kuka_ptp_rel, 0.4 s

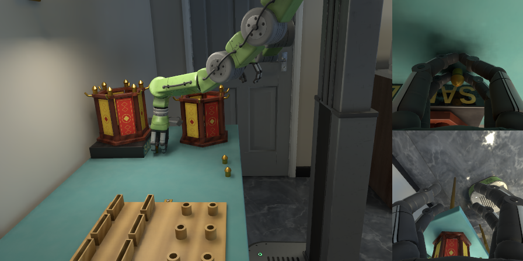R joints 81 -11 65 58 122 146 -113, 152 -616 191, 0 0 -100, -90 43 0, 51, tips 18 -33 147, 18 33 147, -18 32 146, -18 -32 146. L joints -32 35 3 42 151 87 96, 557 -78 10, 13 0 -99, 2 100 0, 0, tips 18 8 146, 18 -5 146, -18 -15 147, -18 16 146. Torso joints 820. Base. Camera 264 1043 455, 12 -94 -31, -99 -10 -6

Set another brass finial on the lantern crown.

L: PTP_REL {A1 0.00, A2 -3.31, A3 3.94, A4 4.50, A5 -2.58, A6 6.61, A7 -3.00}
